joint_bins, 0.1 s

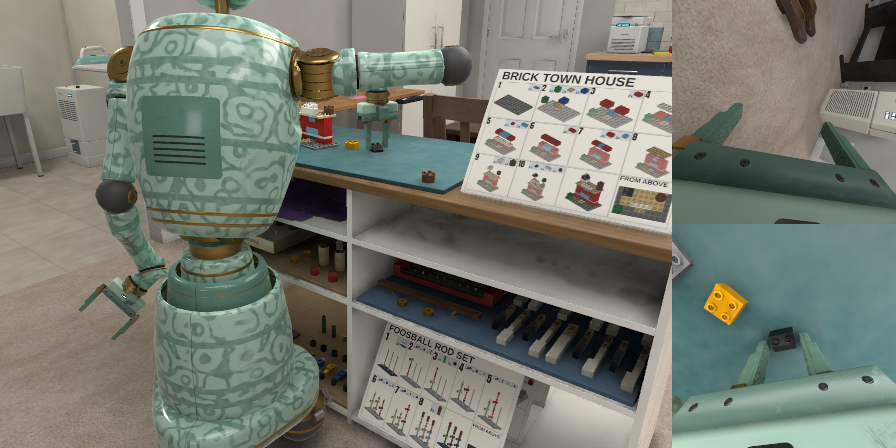R joints 122 77 -109 129 121 -102 49, 424 -332 814, -1 0 -100, 56 -83 0, 43. L joints -15 0 3 63 114 81 17, 18 392 362, -43 63 -64, -4 70 72, 110. Torso joints 161. Base. Camera -1089 -561 1148, 91 21 -36, 22 -97 -1

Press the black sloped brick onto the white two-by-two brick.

128 128 128 128 128 128 128 100 128 128 128 128 128 128 128 255 128 128 128 128
